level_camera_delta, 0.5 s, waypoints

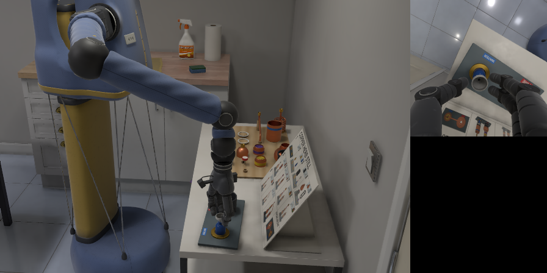R 70 902 1275, 1 100 1, -34 0 94, 43, tips 0 -33 177, 15 32 178, -15 32 178. Base. Camera 994, 1 43 90, 100 -2 0

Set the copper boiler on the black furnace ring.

R506466510500500500517t500492500i500508500m500509500 B500500500
